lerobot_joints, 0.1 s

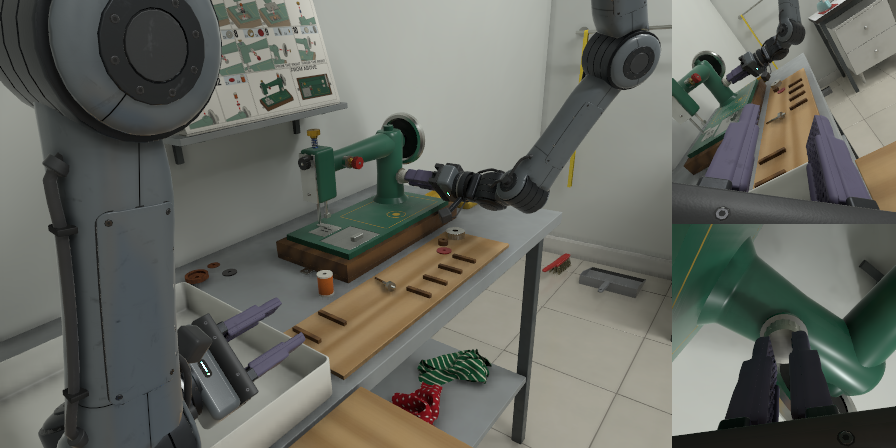R joints -8 27 -48 61 59 25 96, 416 -321 118, 100 1 1, -1 71 70, 14. L joints 2 51 -84 49 61 93 -156, 154 328 145, 1 -100 0, -72 -1 -69, 38. Torso joints 611. Base. Camera -226 606 449, 66 -66 -36, -73 -68 -7
{"right_j1.pos": -8.5, "right_j2.pos": 26.8, "right_j3.pos": -47.8, "right_j4.pos": 61.3, "right_j5.pos": 58.6, "right_j6.pos": 25.0, "right_j7.pos": 96.2, "right_grip.pos": 15, "left_j1.pos": 1.9, "left_j2.pos": 51.1, "left_j3.pos": -84.4, "left_j4.pos": 49.3, "left_j5.pos": 61.1, "left_j6.pos": 93.4, "left_j7.pos": -156.3, "left_grip.pos": 40, "t1.pos": 611.3, "forward.pos": 0.0, "left.pos": 0.0, "turn_left.pos": 0.0}

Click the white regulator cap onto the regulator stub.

{"right_j1.pos": -8.5, "right_j2.pos": 26.9, "right_j3.pos": -47.9, "right_j4.pos": 61.4, "right_j5.pos": 58.5, "right_j6.pos": 24.8, "right_j7.pos": 96.2, "right_grip.pos": 40, "left_j1.pos": 1.9, "left_j2.pos": 51.0, "left_j3.pos": -84.3, "left_j4.pos": 49.3, "left_j5.pos": 61.0, "left_j6.pos": 93.4, "left_j7.pos": -156.4, "left_grip.pos": 40, "t1.pos": 611.4, "forward.pos": -0.4, "left.pos": 0.0, "turn_left.pos": 0.0}
